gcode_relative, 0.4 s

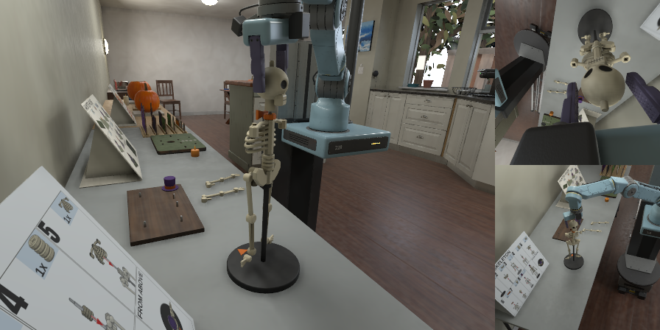R 505 -493 357, -7 11 -99, 53 -84 -12, 63. Camera 931 -744 363, -86 40 -31, 41 91 2

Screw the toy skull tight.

G91 G1 X0.3 Y-6.5 Z-0.2 A0.0 B0.0 C7.4 S23.6
